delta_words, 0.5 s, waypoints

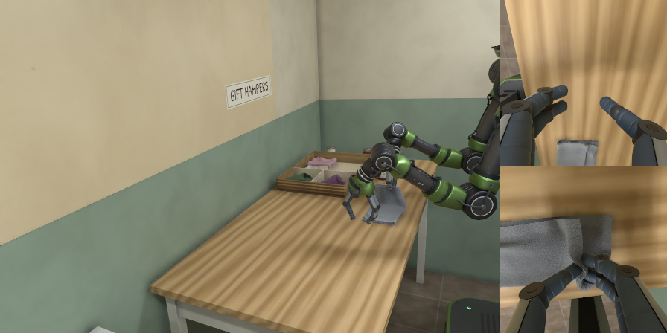R 560 638 1622, 3 100 4, 50 -5 87, 0, tips 0 -10 144, 12 5 146, -12 5 147. L 337 602 1265, 0 100 0, -83 0 55, 43, tips 0 31 145, 12 -29 147, -12 -29 147. Base. Camera 1500, -2 29 96, 100 8 0

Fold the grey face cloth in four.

R right 12 down 44 away 22 tipnear 3 tipleft 2t500515492i500487494m500487494 L right 0 close 1t500500500i500500500m500500500 B500500500
